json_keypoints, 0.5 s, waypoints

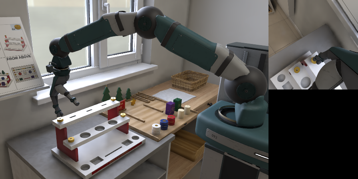R 314 -557 1036, -14 58 -80, 20 -78 -60, 96, tips 15 -12 123, 24 106 124, 6 107 125. Base. Camera 763 197 1439, -70 -63 -35, -68 73 3
{"arm": {"points": [331.2, -626.7, 1132.7, 302.6, -512.2, 1070.8, 325.3, -602.5, 1001.8], "thumb": [14.8, -12.1, 122.9], "index": [23.6, 105.8, 124.3], "middle": [6.4, 107.0, 125.0]}, "base": [0.0, 0.0, 0.000]}

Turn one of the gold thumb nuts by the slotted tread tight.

{"arm": {"points": [352.9, -605.0, 1131.1, 237.3, -579.6, 1069.8, 327.9, -600.1, 1000.3], "thumb": [14.8, -12.2, 123.5], "index": [24.2, 105.1, 124.7], "middle": [6.5, 107.1, 125.0]}, "base": [0.1, 0.0, 0.000]}
